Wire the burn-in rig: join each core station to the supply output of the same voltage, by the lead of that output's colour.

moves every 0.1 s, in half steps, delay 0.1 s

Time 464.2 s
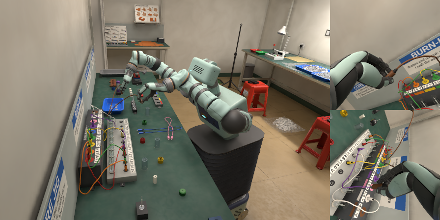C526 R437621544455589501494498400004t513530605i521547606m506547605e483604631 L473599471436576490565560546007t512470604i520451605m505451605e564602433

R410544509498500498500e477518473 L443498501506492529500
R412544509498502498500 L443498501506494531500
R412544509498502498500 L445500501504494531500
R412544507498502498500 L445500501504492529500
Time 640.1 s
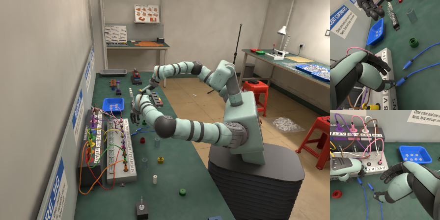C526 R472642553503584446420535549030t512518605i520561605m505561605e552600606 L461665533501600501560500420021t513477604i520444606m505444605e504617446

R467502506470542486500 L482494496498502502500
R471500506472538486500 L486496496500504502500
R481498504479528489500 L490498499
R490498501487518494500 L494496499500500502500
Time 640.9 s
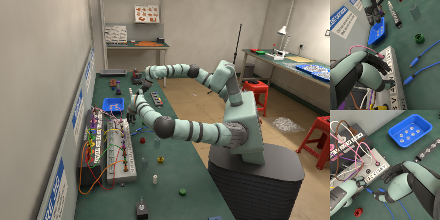C526 R463642553490567426446559561030t512518605i520561605m505561605e549604603 L456665532499600500558500419021t513477604i520444606m505444605e504618447

L506502501500508500500
L508508501500518500500
L512516504500528500500
L516524504500536500500
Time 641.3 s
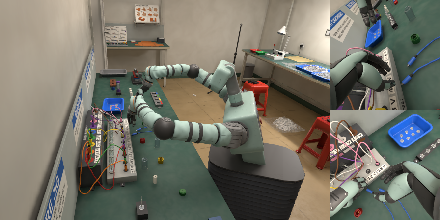C526 R463642553490567426446559561030t512518605i520561605m505561605e549604603 L457667532499600500548500412021t513477604i520444606m505444605e503621447

L516532504500536500500
L512540504500528500500
L508544501500516500500
L506542501e497524510
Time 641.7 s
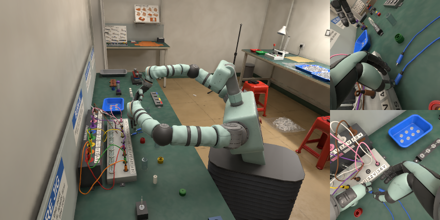C526 R463642553490567426446559561030t512518605i520561605m505561605e549604603 L459677533499600500528500404021t513477604i520444606m505444605e502629447

L504532501
L502522498
L502516498
L502508500
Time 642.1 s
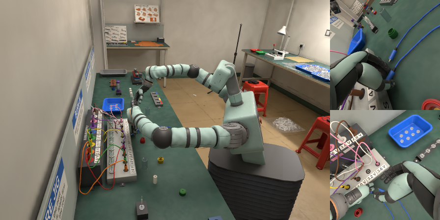C526 R463642553490567426446559561030t512518605i520561605m505561605e549604603 L459683533499600500528500404021t513477604i520444606m505444605e502632448

L502502500
hold
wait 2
Li501500499
L504498501t500497500i500504500m500503500
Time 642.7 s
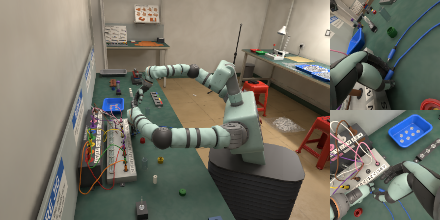C526 R463642553490567426446559561030t512518605i520561605m505561605e549604603 L459683533499600500528500404021t513477604i520444606m505444605e502632448

Lt500495500i500505500m500505500
Li500505500m500505500
Lt500496500i500506500m500505500
Lt500499500m500505500
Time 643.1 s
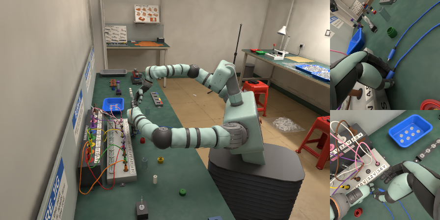C526 R463642553490567426446559561030t512518605i520561605m505561605e549604603 L459683533499600500528500404013t513474604i520448606m505449605e502632448

Lt500501500i500501500m500505500
Lm500506500
R502496500 Lt501495499i499505499m500501499
Lt501488497i499508498m500502498
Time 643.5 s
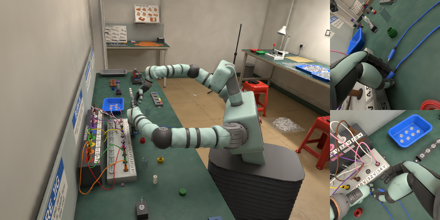C526 R463642553490567426446559561030t512518605i520561605m505561605e549604603 L459683533499600500528500404011t512475605i520449606m505454606e502632448

Lt502482495i498510497m499505497
Lt502483494i498510496m499507496
Lt502483494i498510496m499508496
L502496498
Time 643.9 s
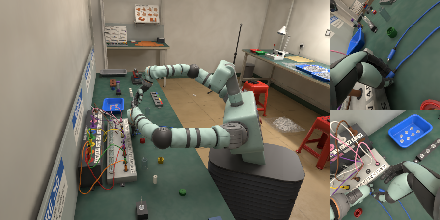C526 R463642553490567426446559561030t512518605i520561605m505561605e549604603 L459683533499600500528500404007t513472604i520451606m505453605e502632448

R502498498 L502486498
R502498496 L502470500
R503498494 L504446501
R501500492 L504428501502498502500
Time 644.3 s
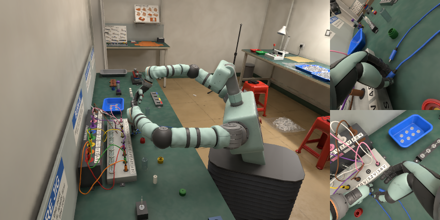C526 R462642553490567426446559561030t512518605i520561605m505561605e548604603 L459679533499600500528500404007t512472604i520452606m505453605e502629447

R501502490 L504428499508492503500
R500502488 L502440498516486504500
R500502488e492502485 L501456496527476508500
R499502490 L501470494535468509500e512496453
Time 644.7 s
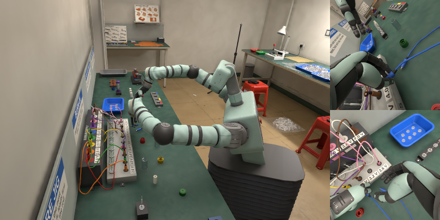C526 R462643551490567426446559561030t512518605i520561605m505561605e548604601 L459665533496600509536509407007t512472604i520452606m505453605e504624441

R499500490 L503476494541464509500
R502498488 L504476497543462512500
R502502488 L508482497541464511500
R499502490 L506482499541464511500
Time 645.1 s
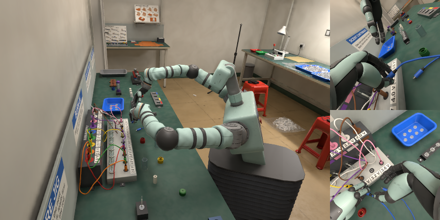C526 R461644548490567427446559561030t512518605i520561605m505561605e547603598 L459660533482592535557539428007t512472604i520452605m505453605e508626431

R499502492 L504482501543464512500
R499502492 L502480500543464512500
R499500490 L502480500541462511500
R501500490 L502482498539464511500
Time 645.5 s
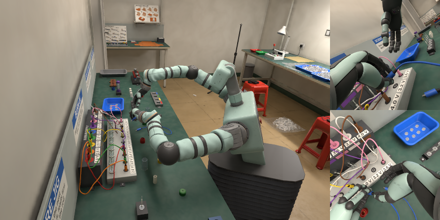C526 R460645546490567427446559561030t512518605i520561605m505561605e546604597 L459656533463575554568562461007t512472604i520452605m505453605e509644428

R503500494 L502486498531472510500
R502498496 L500490500519482506500
R502498498
L502496500502496500500
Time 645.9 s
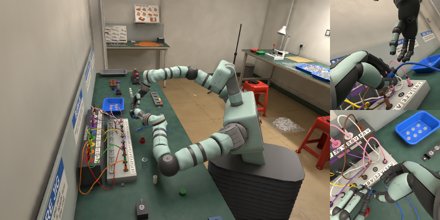C526 R460646544490567427446559561030t512518605i520561605m505561605e545604596 L459654533449562560569571486007t512472604i520452605m505453605e510654431

hold
hold
L502498500500500502500
hold
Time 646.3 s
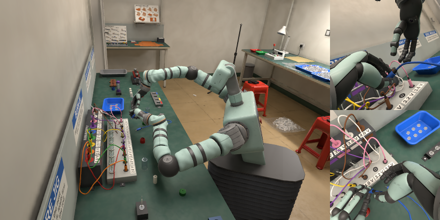C526 R460646544490567426446559561030t512518605i520561605m505561605e545604596 L459653533449562560570571487007t512472604i520452605m505453605e510655431

R504496502
hold
hold
hold
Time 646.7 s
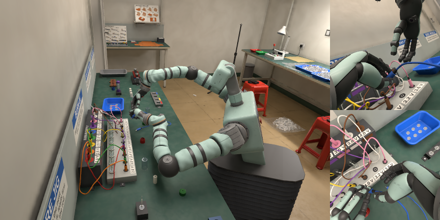C526 R460646545490567426446559561030t512518605i520561605m505561605e545604596 L458654533448561560569571487007t512472604i520452605m505453605e510655431

hold
hold
R503502494
R502508488502498498500
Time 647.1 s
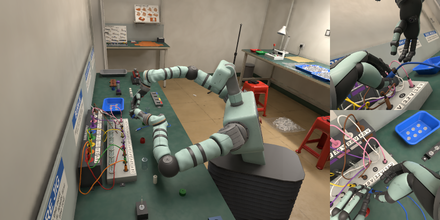C526 R460646544490567426446559561030t512518605i520561605m505561605e545604596 L458654533448561560569571487007t512472604i520452605m505453605e510655431

R499516480502496496500
R498522471503496494500
R498522471502496496500
R499518476502498498500
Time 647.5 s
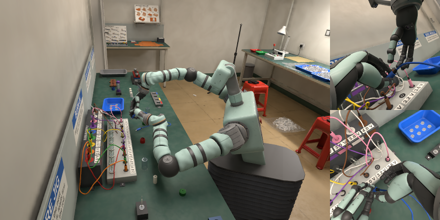C526 R459650539495569428447559560030t512518605i520561605m505561605e542608590 L458654533448561560569571487007t512472604i520452605m505453605e510655431

R502510484
R503504492
R504500499
hold
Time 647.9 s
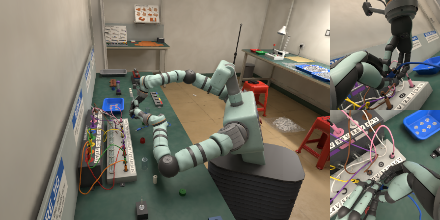C526 R459653536495569428447559561030t512518605i520561605m505561605e541609588 L459654533448561560569571487007t512472604i520452605m505453605e510655431

hold
Rt501503500i500497500m500498500
Rt501506500i500495500m500496500
Ri500495500m500496500
Rt500505500i500495500m500496500
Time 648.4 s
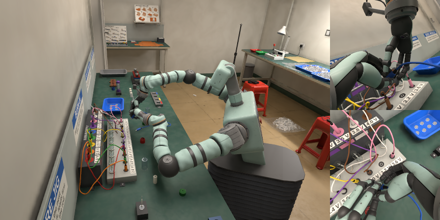C526 R459653536495569428447559561024t513521605i520557605m505558605e541608588 L458654533448561560569571487007t512472604i520452605m505453605e510655431

Rt500504500i500495500m500496500
Rt500504500i500495500m500496500
Rt500504500i500495500m500496500
Rt500505500i500495500m500496500
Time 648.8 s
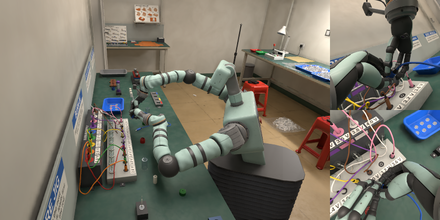C526 R459653536495569428447559561013t513526605i520551605m505553605e541608588 L458654533448561560569571487007t512472604i520452605m505453605e510655431

Rt500505500i500495500m500495500
Rt499500500i500494500m500495500
Ri499493499m500495500
Rt500506498i499497498m500499499
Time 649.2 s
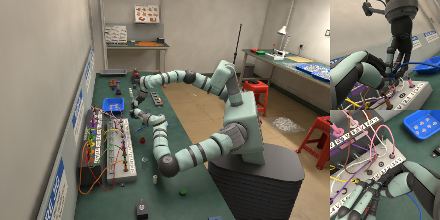C526 R459653536495569428447559561008t513527605i521547606m506549605e541608588 L458654533448561560569571487007t512472604i520452605m505453605e510655431

Rt501512497i498496498m500499499
Rt501516495i498495498m499497498
Ri498493497
Ri498492497m500495498
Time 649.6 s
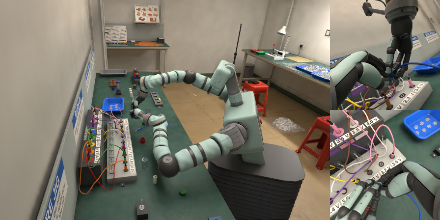C526 R459653536495569428447559561006t513530605i520548606m505549605e541608588 L458654533448561560569571487007t512472604i520452605m505453605e510655431

Rm500494497
Rt501511497i499493498m500495498
Rt501509497i499494498m500496498
Lt503486495i499506498m500506497
Lt501495499i500502499m500502499
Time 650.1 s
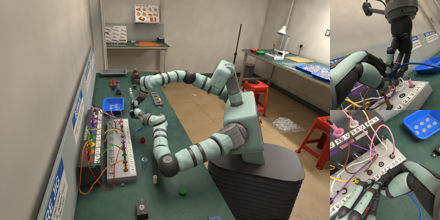C526 R459653536495569428447559561006t513530605i520547606m505549605e541608588 L458654533448561560569571487007t512472604i520452605m505453605e510655431

Rt501510497 Lt500501500i500499500m500499500
Lt500501500i500499500m500499500
Lt500501500i500498500m500498500
Lt500502500i500497500m500498500
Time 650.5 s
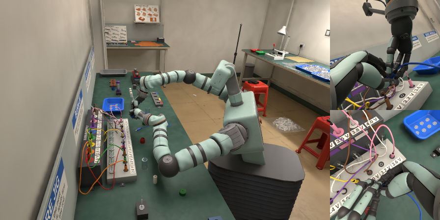C526 R459653536495569428447559561006t513530605i520547606m506549605e541608588 L458654533448561560569571487011t512474605i521451605m505451605e510655431

Lt500505500i500493500m500493500
Lt501504500
Lt501502500
Lt501500500
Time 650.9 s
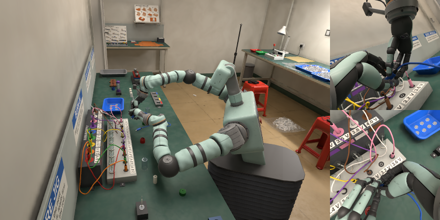C526 R459653536495569428447559561005t513530605i520547606m506549605e541608588 L458654533448561560569571487021t512478605i521444605m505445605e510655431

L504496501
L508490497
L513484490
R506496501500498500500 L521476480
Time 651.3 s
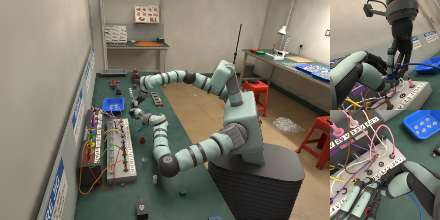C526 R459653536495569428447559561005t513530605i520547606m506549605e541608588 L460652532448561560569571487022t512478605i521443605m505444605e510654430

R510496501502496502500 L525472477496502498500
R528494506507488507500 L520478484489506495500
R547492510513478510500 L514488498481510492500
R567490513518468514500 L508502515473512487500
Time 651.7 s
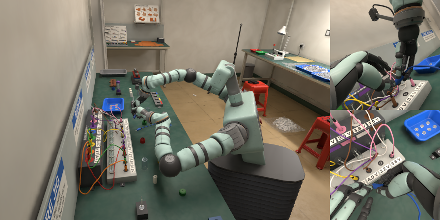C526 R464653537499573432439553558005t513530605i520547606m506549605e544606594 L464649528453568557571567479022t512478605i521443605m505444605e511647425

R583488515522460519500t501511497m499495498 L501516526466516484500
R591488518524456519500t501512497i499494498 L496520530462518481500
R593486516526456519500t501513495i499493497m499494497 L496520530462518481500
R591488516526456519500t501513496 L498520532464518481500
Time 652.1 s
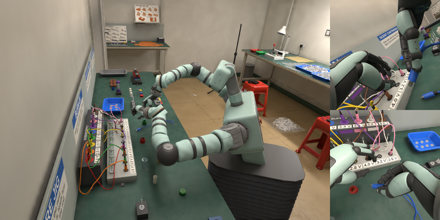C526 R483651541505584447416533543004t513531605i520546605m505549605e554599608 L463654534470586541575548453022t513478605i521443605m505444605e507637432

R591488516524454517500 L498522532464518481500
R593488516524454517500i499495499e547486544 L498522532462518481500
R593488516526456519500 L498522532462518483500
R589488513526458519500 L498522530464516483500
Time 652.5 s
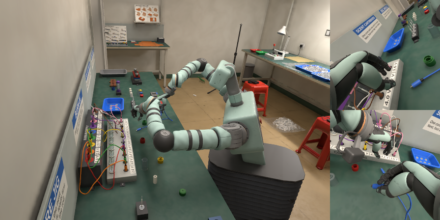C526 R503650545506594466402512516003t513531605i521545605m504549605e565595618 L463661540487598517571521433022t513478605i521443605m505444605e503630445

R581488512522460517500 L498520528468516484500
R563492510517470510500 L501514520475512487500
R542494505511482505500 L502508512485508492500
R520496501506490503500t501509496i498497498 L501502504
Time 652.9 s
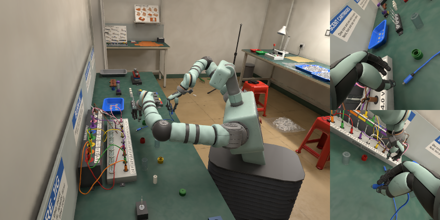C526 R516648548503598479400502495003t513531605i521545606m504550605e573594624 L463665545498600499566500425022t513478605i521443605m505444605e501628457

Rt501508497m500494497 L500500500498500500500
Ri499498499
hold
hold
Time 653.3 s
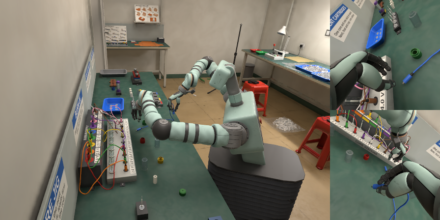C526 R517649548503598480400501493004t513531604i520546605m504549605e573594624 L462665545498600498566499425022t513478605i521443605m505444605e501628458

hold
R502496498
L502496498
R500496498
hold
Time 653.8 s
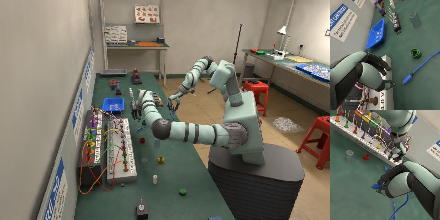C526 R517648548503598480400502493004t513531604i520546605m504549605e573594624 L462665545498600498566500425022t513478605i521443605m505444605e501628457

hold
hold
L506506503500498500500
L509518505502494500500
L511534507502492500500
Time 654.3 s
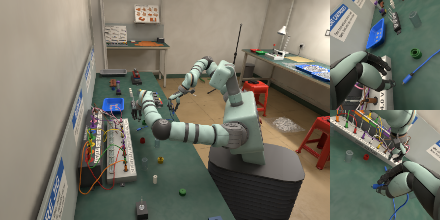C526 R517648548503598480400502493004t513531604i520546605m504549605e573594624 L463666545498600498567500425022t513478605i521443605m505444605e501629458

L511548507502492498500
L509550505502494498500
L506548503
L502538500e501518506
